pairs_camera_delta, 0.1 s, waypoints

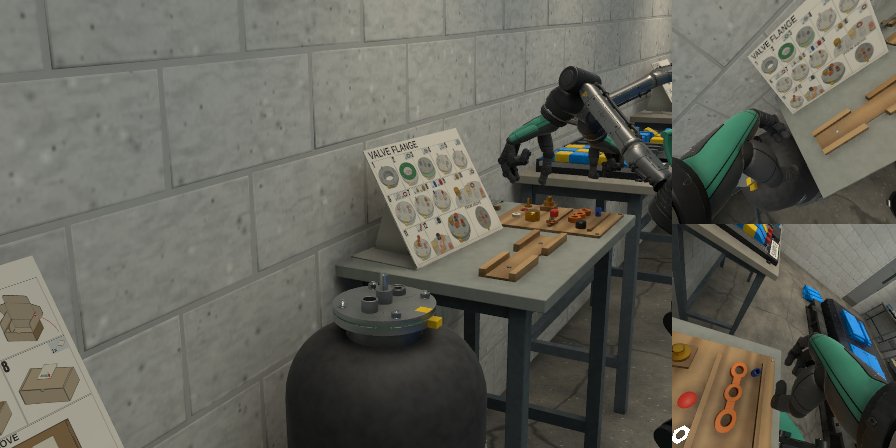R 723 -121 2156, 4 96 26, 79 -19 58, 14, tips 17 26 107, 17 68 108, 7 43 74, -10 40 66, -21 39 59. L 395 -97 1628, 4 97 26, 81 12 -57, 44, tips 15 -17 125, 24 -76 125, 6 -77 125, -10 -40 66, -22 -39 60. Base. Camera 567, -3 -97 -26

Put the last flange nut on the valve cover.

R: position x=-63 y=+32 z=+3 rotation rx=+0.0 ry=+0.9 rz=+0.3 grip=+1 thumb thumb_x=+0 thumb_y=+0 thumb_z=+0 index index_x=+0 index_y=+1 index_z=+0 middle middle_x=+0 middle_y=+0 middle_z=-1 ring ring_x=+0 ring_y=+0 ring_z=+0 little little_x=+0 little_y=+0 little_z=-1 | L: position x=+0 y=+1 z=+1 rotation rx=+0.2 ry=+0.3 rz=+0.1 grip=-1 thumb thumb_x=+0 thumb_y=+0 thumb_z=+0 ring ring_x=+0 ring_y=+0 ring_z=+0 little little_x=+0 little_y=+0 little_z=-1 | base forward=+0 left=+0 turn_left=+0.0
